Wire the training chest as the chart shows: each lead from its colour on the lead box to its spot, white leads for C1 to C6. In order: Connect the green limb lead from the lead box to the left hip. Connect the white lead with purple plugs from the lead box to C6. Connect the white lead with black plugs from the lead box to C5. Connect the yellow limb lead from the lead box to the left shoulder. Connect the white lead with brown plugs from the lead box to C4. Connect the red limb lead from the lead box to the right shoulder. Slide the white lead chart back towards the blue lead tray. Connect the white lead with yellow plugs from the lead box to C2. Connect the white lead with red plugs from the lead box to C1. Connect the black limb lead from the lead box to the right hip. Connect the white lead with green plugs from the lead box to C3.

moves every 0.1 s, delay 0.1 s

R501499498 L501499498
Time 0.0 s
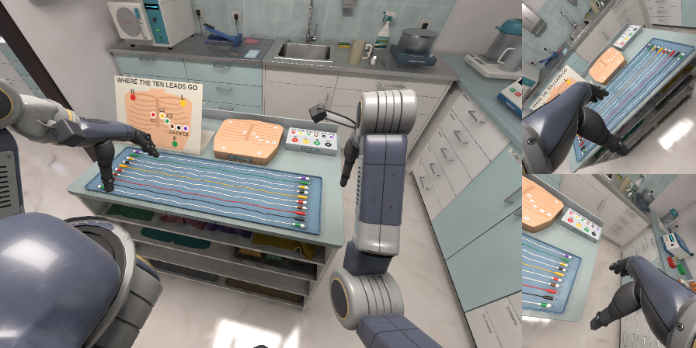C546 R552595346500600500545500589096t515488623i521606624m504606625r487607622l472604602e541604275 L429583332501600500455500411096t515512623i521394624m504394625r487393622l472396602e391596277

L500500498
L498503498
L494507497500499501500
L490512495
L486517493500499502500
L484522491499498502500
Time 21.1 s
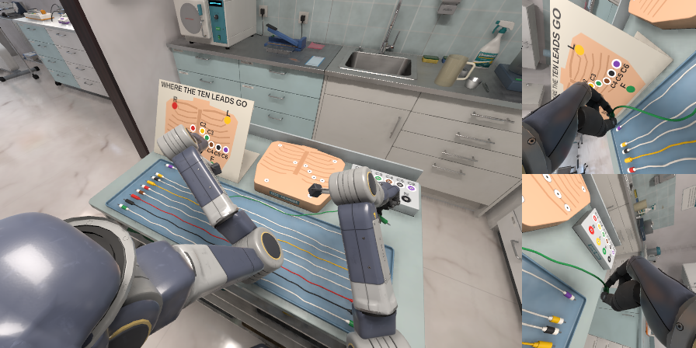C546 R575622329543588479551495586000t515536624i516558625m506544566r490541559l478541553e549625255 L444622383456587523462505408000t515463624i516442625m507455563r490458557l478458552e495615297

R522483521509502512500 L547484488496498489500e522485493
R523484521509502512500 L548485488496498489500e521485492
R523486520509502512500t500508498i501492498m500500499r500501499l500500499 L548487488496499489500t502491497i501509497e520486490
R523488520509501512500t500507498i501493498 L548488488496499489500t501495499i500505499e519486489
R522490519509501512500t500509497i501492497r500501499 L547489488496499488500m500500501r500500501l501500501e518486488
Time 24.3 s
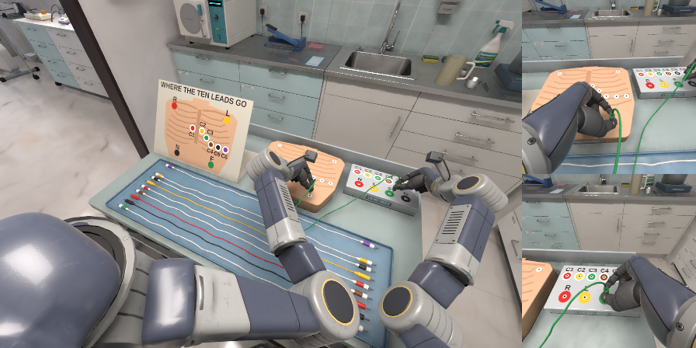C546 R608633364457582538566500575000t515536624i516558625m507544565r489543557l478541553e563612268 L537632363556582489480500402000t515464624i516442625m507455564r490458558l478459553e520600269

hold
hold
R499501501502500501500 L500501498501500499500
R498503502503500502500 L500503497502500499500
R498503500 L500504498
R499502499 L500503499
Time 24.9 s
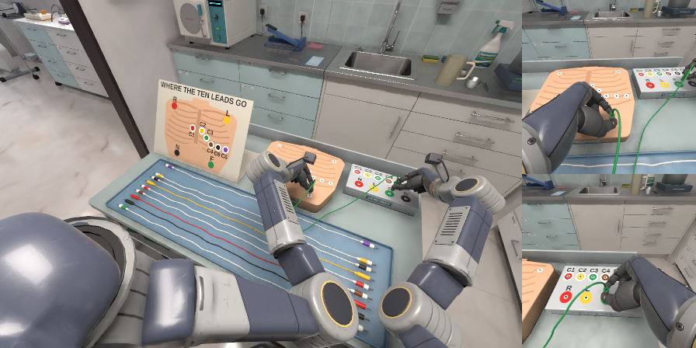C546 R607634365455580540566500575000t515536624i516558625m507544565r489543557l478541553e563612267 L537633363557582490481501402000t515464624i516442625m507455564r490458558l478459553e519601268

R499502499 L500502499
R499503499 L499503499
R499503499 L499503499
R499503499 L499503499
hold
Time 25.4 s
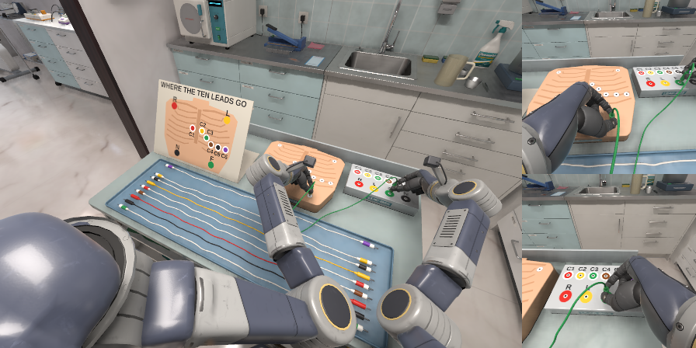C546 R607636365455580540566499575000t515536624i516558625m507544565r489543557l478541553e563613267 L537634363557582490480502402000t515464624i516442625m507455564r490458558l478459553e519602268

hold
Lt500493498i501506498
hold
Lt500492498i501508498r499499499
Lt500490497i501509497m500500499l500499499
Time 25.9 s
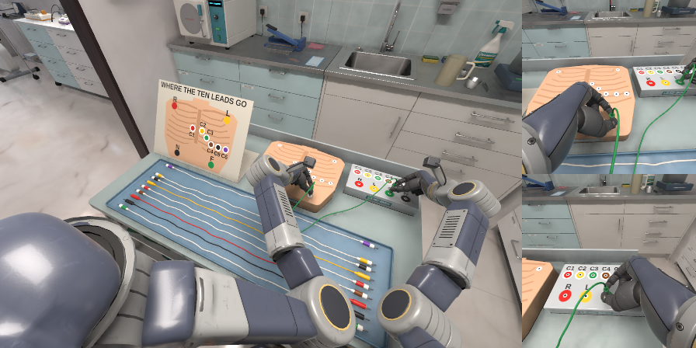C546 R607636365455580540566499575000t515536624i516558625m507544565r489543557l478541553e563613267 L537635363557582490480502402000t515463624i516442625m507455564r490458558l478459553e519602268

Lt501489497i502511497r500499498
Lt501488496i502512496
Lt501487495i502513495m500500499
Ll501500499
Rt502507498i501492497r500499501 Lt502484494i503516494
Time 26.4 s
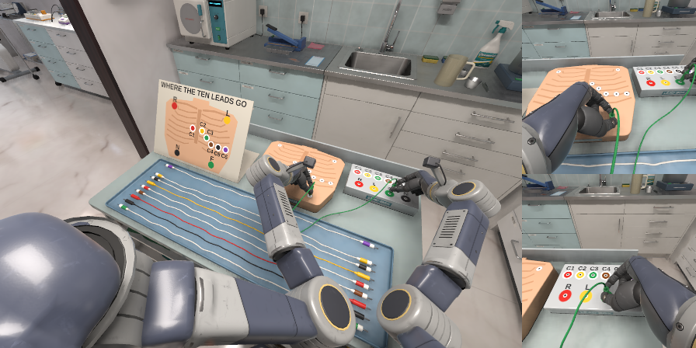C546 R607636365455580540566499575000t515536624i516558625m507544565r489543557l478541553e563613267 L537635363557582490480502402000t515463624i516442625m507455563r490457556l478458552e519602268

R499502499t502512496i502488495 L499503499t502480492i503519492
R499505499t502515495i502486495m500501499r500500499l501501499 L499505499t501486495i502513495
R499506499t502517494i503485494r500501498 L499507499t502483494i503516494
R499508499t502520493i503482493m500501498l500501499 L500507499t502480492i503519492
R500508500t503522491i504479491 L500509499t502477491i504522490
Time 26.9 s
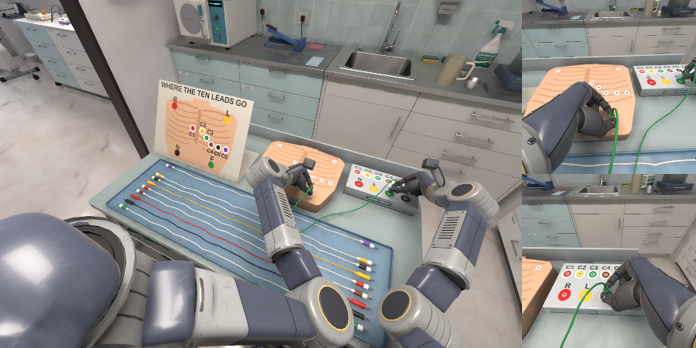C546 R607637365455580540566499575000t515537624i516557625m507545564r490542557l478542552e563613267 L537636363557582490481502402000t515463624i516442625m507455563r490457556l478458551e518603268

R499509500t502525490i504476489 L500510499t502474489i505525488
R499510499t502528488i505473487 L500510500t503471487i506527486
R498511499t502530486i506471485 L499510500t503470486i505529485
R499509500i505470484
hold
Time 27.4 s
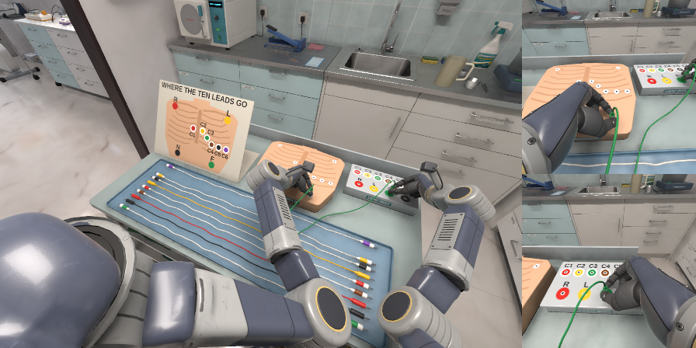C546 R608640366455580541566498575000t516538624i517557625m507545563r490543556l478542551e564614267 L538638364558581491481503402000t516462624i516443625m507455563r490457556l478458551e518605268

hold
hold
R498504499t502527488i505473487l500500499 L500505499t502473487i504526487
R498501499t501519492i503481492 L500502499t501481492i503518492
Rt500506498i501493498l501500500 L500502499t500493498i500506498
Rt500499500i500501500l500500501 L500502499t500501500i499499500
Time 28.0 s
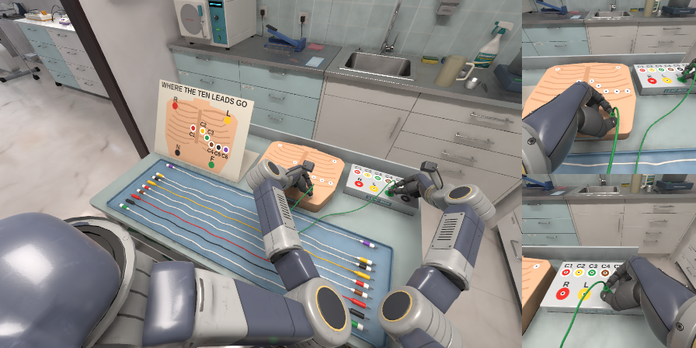C546 R608639365455580541566499575000t516538624i516557625m507545563r490543556l478542551e564614267 L537638363557582490481502402000t517462624i518443625m507455563r490457556l478458551e518604268

Rt500498500i500502500 Lt499502500i498498500
Rt500497500i500503500 Lt499503500i499497500
Rt500496500i500503500 Lt500503500
hold
R499497499t500497500i500501500m500500502r500499502l501500501 Lt500503500m500500502r500501502l500501501
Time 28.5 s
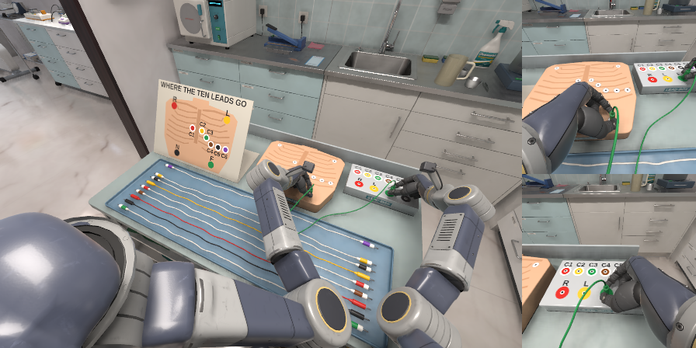C546 R607640364455580540566500575005t516534624i516561625m507545563r490543556l477542552e563614266 L537639363557582490480501402004t516466624i516439625m507455563r490457556l478458551e517604267

Rm500498506r500499504l501498504 L499498499t499502500m500501505r500503503l500501503
R500496499t499499500i499500500m500499504r500499503l501499503 L498497500t499502500i499499500m500503506r500502506l501502504e502496503
R501494498m500499507r500499506l501497504 L496494500t499501500i499499500m500501506r500501504l501501505e503495504
R503490496i499501500l501499503 L491488501r500500503l500501503
R503486493m499500505r500499505l501499504 L485483503501501501500m499499504r500500502
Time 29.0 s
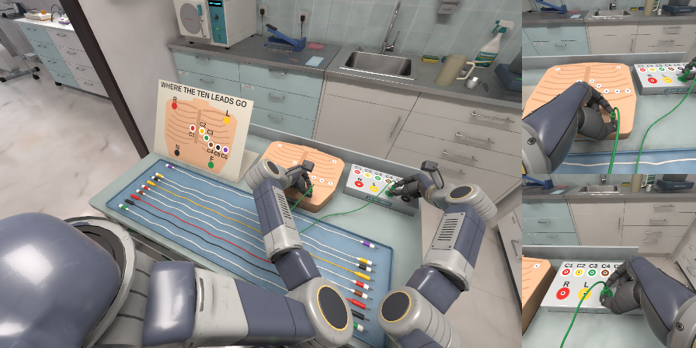C546 R607639364455580540566499575007t515531624i515563625m507544568r490541561l478540555e563614266 L537637363557582490481502402006t516469624i516438625m507458569r490460561l479460555e518603268

R500483490498500497500r500500502l500500502 L475481506502502505500r500500502l500500502
R497482489496499493500t500503500i500497500m500500502r500500502l500500502 L466481509504502510500t499497500i500503500m500500503r500500504l501500503
R493484488494497490500t500504499i500496499m500500501r500500501 L459484511505503513500t500497499i500503499r500500503e495499523
R490487487493497489500t500502500i500497500m500500501 L455489513504503514500t500498500i500502500e493499526
R487490487493497489500t500503499i500497499 L454492514504502513500t500498500i500502500e490501527
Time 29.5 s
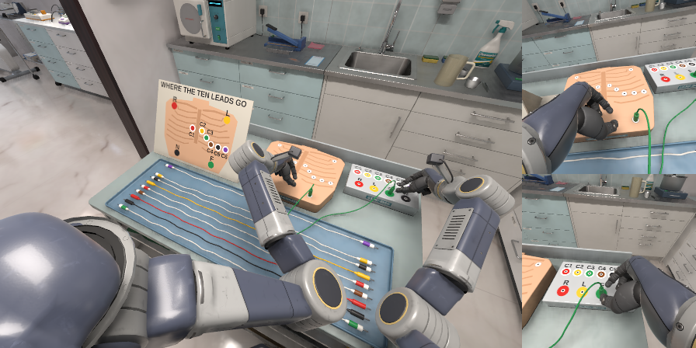C546 R608630359462586535565497576004t515533624i515561625m506543574r490541566l478539559e562614266 L521628367545589493477504403004t515467624i516439625m506457574r490460566l479461559e517602276

R485492487492497489500t500500501i500500501 L454494514504502512500t500495499i501506499m500500498r500500498l500500499e488503527
R483494486492497489500t500502499i500497499 L454496513504503512500t500501500i500501500m500500501r499500500l500500501e486504527
R481495485493497489500t500498500i500501500 L454498514504503511500t500496499i500504499m500500499r500500499l500500499e485503526
R479497484493498489500t500499500i500501500 L454500514504502510500t500502501i500496501m500500501r500500501l500500501e483503525
R478498484493498489500 L454501514504502510500i500497501e482503524
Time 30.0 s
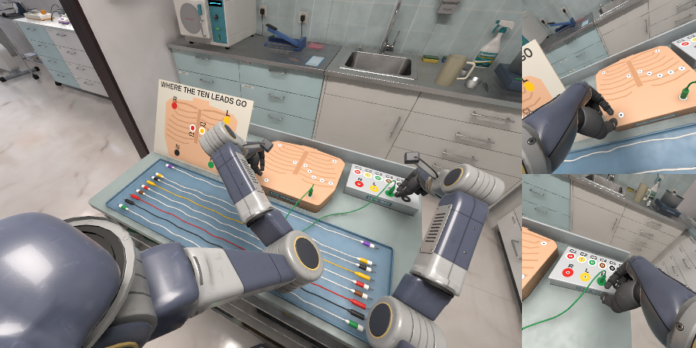C546 R600627351481596521560495580001t515535624i516558625m506544574r490540566l478539560e558618263 L495626376523597499471505404000t515465623i516443625m507457574r490460565l479461559e510604291

R477500484492497490500 L454501514504502510500e481503523
R477502484492497490500 L454501514504502510500e480502522
R477503484493497489500 L455502514504502511500t500501500e479502520
R477504484493497489500 L455503514504502510500e479503519
R478504484492498489500 L454504514504502510500e478503518
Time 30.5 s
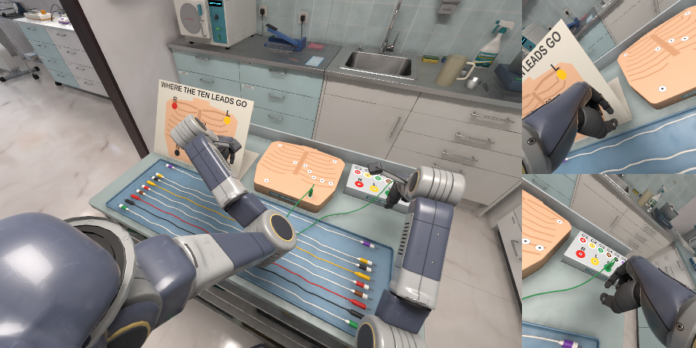C546 R588628342501600507555494583003t515533624i516560625m506544574r490540566l478539560e552623257 L469627384503600505466506406002t515466624i516440626m507457574r490460566l479461560e500605303

R478506484492498489500 L454505514504502511500e477502516
R479507485492497489500 L455506514504502511500e477502514
R480507486493497489500 L456507513504502511500e477503513
R482508486493497489500 L456507513504502511500e477504511
R484510487492498490500 L456508514505502512500e477504509
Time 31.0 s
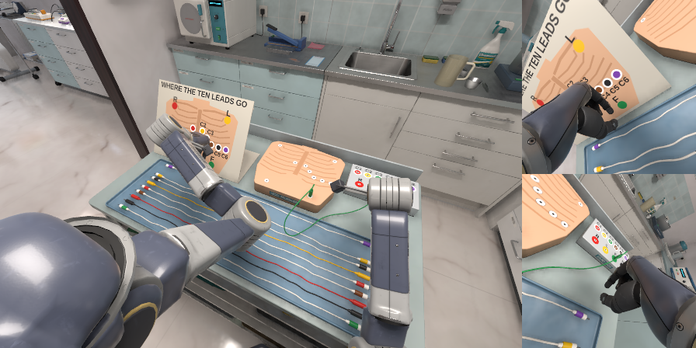C546 R577631334522597493549495587003t515534624i516560625m506544574r490540566l478539560e548627251 L443631393483598512461505408003t515467624i516440626m507457574r490460566l479461560e487606312

R487510488492498490500 L457510514505503513500e478505506
R489511489493497489500 L459511513506503514500e480506504
R492512490493497489500 L464512511506503514500
R495513491493498489500 L471513509505503514500
R498513493493498489500 L479514507505502514500
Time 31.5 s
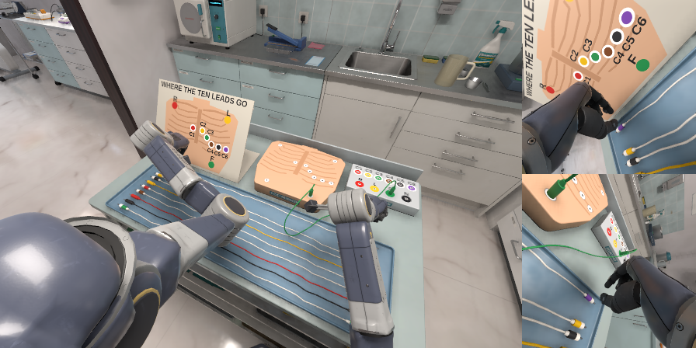C546 R571636327543589481544497590003t515534624i516560625m506544574r490540566l478539560e547630246 L419636402461590522455502411003t515467624i516440626m507457574r490460566l479461560e475609316

R501513494493498490500 L486514505505502513500
R502508496 L493508502504502508500
R501502498499499499500
hold
hold
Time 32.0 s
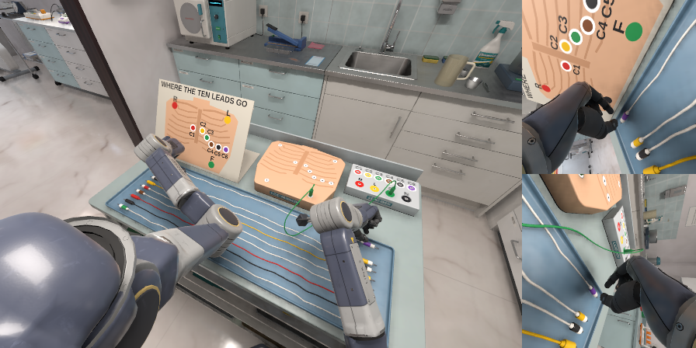C546 R571641325555580475542500591003t515534624i516560625m506544574r490540566l478539560e546631244 L411642405447580529452500412003t515467624i516440626m507457574r490460566l479461560e472614312

hold
hold
R501500499 L501499499
R502500499 L502498499
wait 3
R502509496498501495500 L498509500502499504500
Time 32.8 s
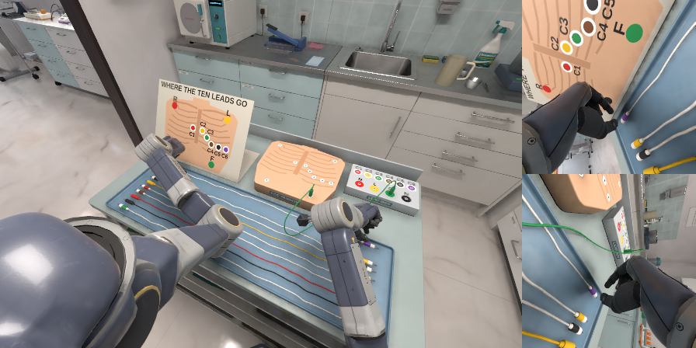C546 R572641325555580475541500591003t515534624i516560625m506544574r490540566l478539560e547631244 L411641405447580529452500412003t515467624i516440626m507457574r490460566l479461560e473614312

R504518495496502490500 L495517500505498509500
R504519496495501489500 L496518500506498511500
R502515497495501489500 L498514500506498511500
R501512498496502490500 L500512499505498510500e505509486
R500510499496502492500 L501510498504499509500e505507488
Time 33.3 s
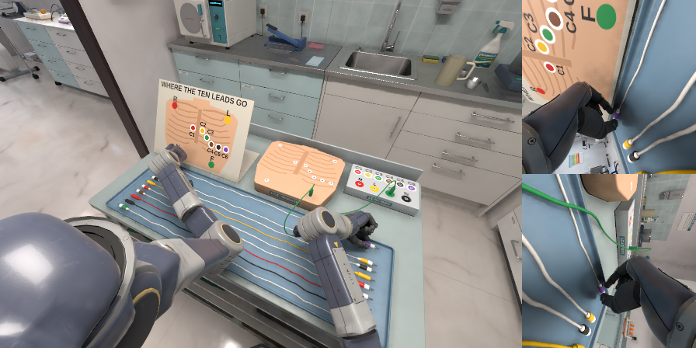C546 R573649324567567467544500590003t515534624i516560625m506544574r490540566l478539560e547631243 L409649406434567533455500411003t515467624i516440626m507457574r490460566l479461560e473620305

R499508497498500495500 L500507496503500505500
R498506495 L499506495i499499500
R499504497500500500500 L499504496500500500500i499498500
R500503499 L500503498
hold
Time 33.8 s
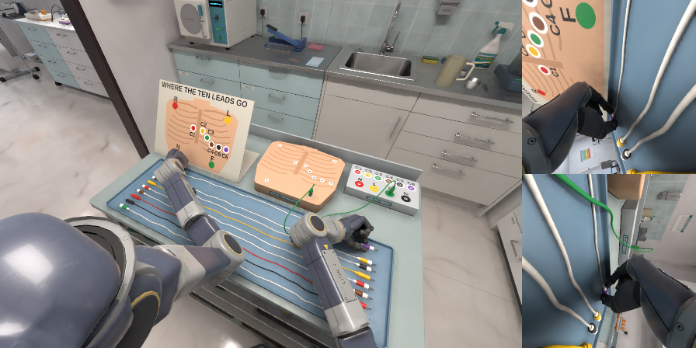C546 R573652323571561465545499589003t515534624i516559625m506544574r490540566l478539560e546631243 L409652405429561535456501410002t515466624i516441625m507457574r490460566l479461560e474623301

R501503499499500501500 L501502500
Rt500503501i500497501 Lt500496500i500501501
Rt500504500 Li500503501
R501502499t501505500i501495500 L501501500t500499500i500502500
R500496499499500500500t501504498i501496498 L502496499500500501500t501496499i501502499r500500499l500500499
R498490498499500499500t501506498i501494497m500500497r500500497l501500498 L502490496t501494498i501503498m500500497r500500497l500500497
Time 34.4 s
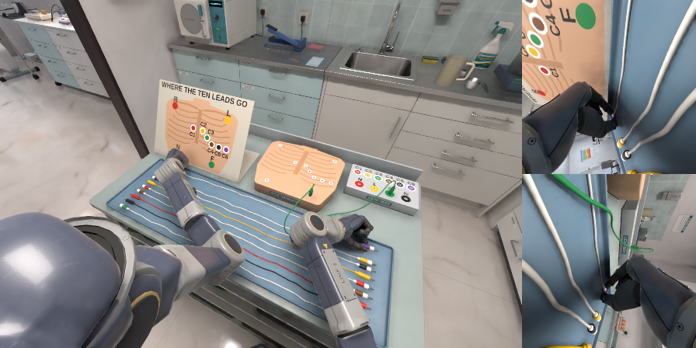C546 R573652323571561465545499589001t515535625i516558626m506544574r490540566l478539560e546631244 L409652405429561535456501410001t515466625i516443626m507457574r490460566l479461560e474623301

R494488492499500499500t501505498i501495498 L498486489501500502500i501504499
R491491483499500499500m500500497r500500497l501500497 L494489482501500502500m500500497r500500497l501500497
R489495477m500500497r500500497 L490494476i500505499m500500497r500499498l500499498
R488498474500500499500t500504499m500500497l500501498 L489497474t500496499r500499498
R488499474 L489499474
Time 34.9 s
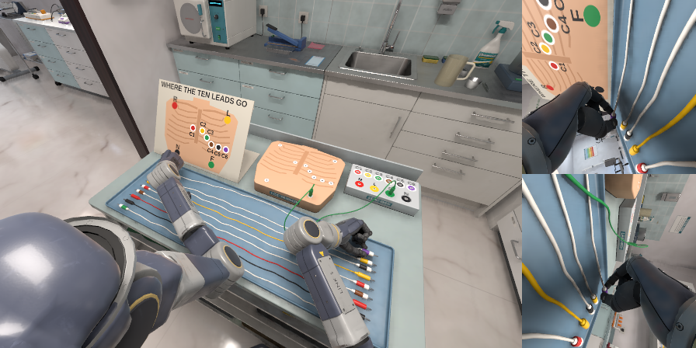C546 R568648316572559464544500590001t515535624i516558626m506544570r490540562l479539556e546632240 L406647397428559536456500410000t515464624i516442626m507457570r490459562l479460556e474627295

R489500475 L488500475500500501500e496508484
R490502474499501499500 L487501475
R491503475 L488502477501500501500
R494502484 L491502485501500501500
hold
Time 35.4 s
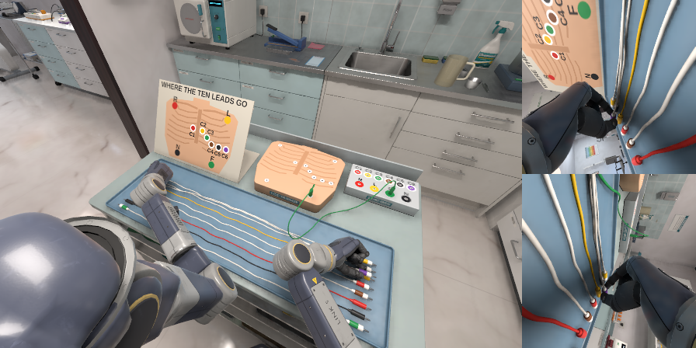C546 R562649303573558464545500590001t515535624i516557626m506544569r490540561l479540555e547635230 L399649384427558537455500411000t515465624i516442626m507457569r490459561l478460555e470632285

hold
hold
R501500499
hold
hold
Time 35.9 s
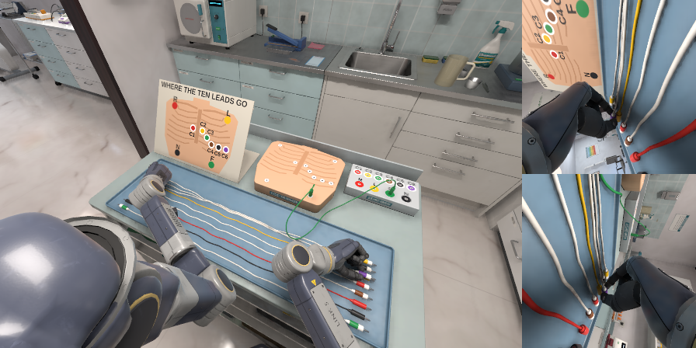C546 R562649302573558463545500589001t515535624i516557626m506544569r490540561l479540555e547635230 L399649384427557537455500411000t515465624i516442626m507457569r490459561l478460555e469632284

L500499498
hold
hold
hold
hold
R500501499 L500500498
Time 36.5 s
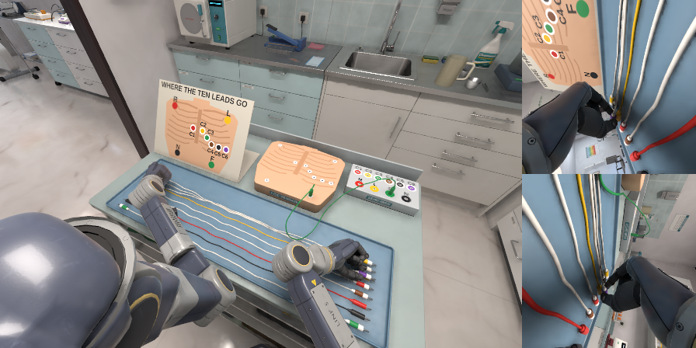C546 R562649302573558463545500589001t515535624i516557626m506544569r490540561l479540555e547635230 L399649384427557537455500411000t515465624i516442626m507457569r490459561l478460555e469632284

R500502499 L501502499
R501503499t501504499i500497499r500501500 L501502499t500497500
R501503499t501503499 L501502499i501504499
Rm500500501 L500502499m500500501r500500501
Ri500498499r500500501l500500501 Lt502496499i501503499l501500501
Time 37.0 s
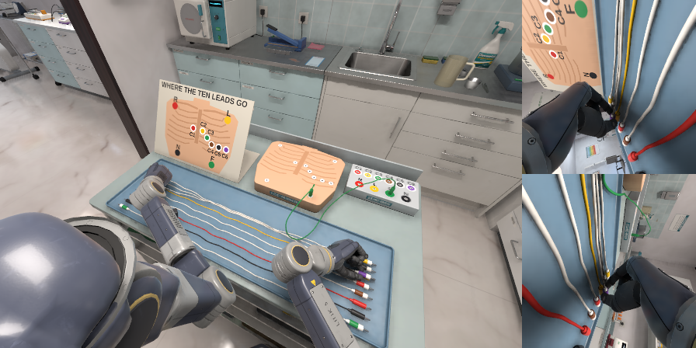C546 R562650303573558463545500589001t514535624i516557626m506544569r490541561l479540555e547636230 L399650384427557537455501411001t514465625i516443626m507457569r490459561l478460555e469633284

Li500503499
Rm500500501
R500500499t502505499i500496499 L501499499t502495499i500504499m500500501r500500501l500501501
R499493500t502509498i501492498 L505490497499500499500t502490497i501509497m499500500r499500500l500501500
R498484502501500501500t503514496i502487496m500500497r500500498l500500498 L511479496499500497500t503486495i503514495m500500497r500500498l500500498
